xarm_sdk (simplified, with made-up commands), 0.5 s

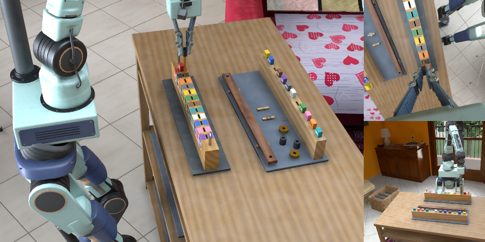R 402 173 191, 1 2 -100, -100 1 -1, 11. Base. Camera 57 -1341 1169, 17 76 -63, 97 -23 -1
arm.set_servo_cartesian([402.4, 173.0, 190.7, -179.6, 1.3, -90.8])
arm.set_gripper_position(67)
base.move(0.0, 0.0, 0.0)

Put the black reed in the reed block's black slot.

arm.set_servo_cartesian([398.1, 174.0, 183.7, -180.0, 1.3, -90.8])
arm.set_gripper_position(45)
